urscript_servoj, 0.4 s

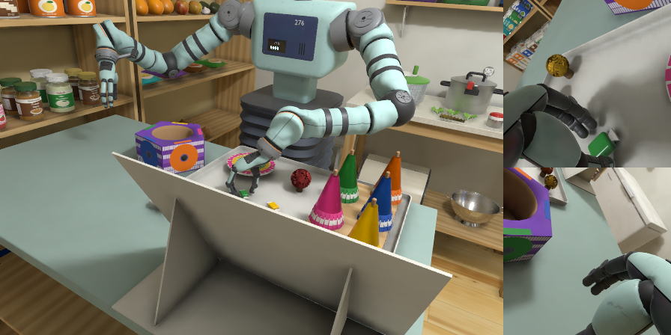R joints 24 46 8 94 99 -106 4, 488 -383 155, -1 0 -100, 79 62 -1, 66, tips 13 0 105, 18 78 106, 3 78 106. L joints 45 41 -54 90 68 -57 24, 511 112 23, 0 0 -100, -73 69 0, 31, tips 13 -17 105, 18 -61 105, 3 -62 106. Torso joints 332. Base. Camera 1159 483 470, -78 -43 -45, -50 86 6
servoj([0.4219, 0.7989, 0.1468, 1.6351, 1.7292, -1.8552, 0.0743]) # right
rq_move(47) # right
set_thumb([0.013, 0.000, 0.105]) # right
set_index([0.018, 0.078, 0.106]) # right
set_middle([0.003, 0.078, 0.106]) # right
servoj([0.7900, 0.7171, -0.9460, 1.5741, 1.1895, -1.0011, 0.4240]) # left
rq_move(155) # left
set_thumb([0.013, -0.017, 0.105]) # left
set_index([0.018, -0.061, 0.105]) # left
set_middle([0.003, -0.062, 0.106]) # left
set_torso([0.332])
set_base([0.000, 0.000, 0.0000])

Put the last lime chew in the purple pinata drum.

servoj([0.4226, 0.7986, 0.1465, 1.6340, 1.7289, -1.8551, 0.0738]) # right
servoj([0.7822, 0.7067, -0.9496, 1.5554, 1.1778, -0.9833, 0.4092]) # left
rq_move(207) # left
set_thumb([0.013, -0.026, 0.104]) # left
set_index([0.018, -0.054, 0.105]) # left
set_middle([0.004, -0.052, 0.105]) # left
set_base([0.000, 0.000, 0.0001])
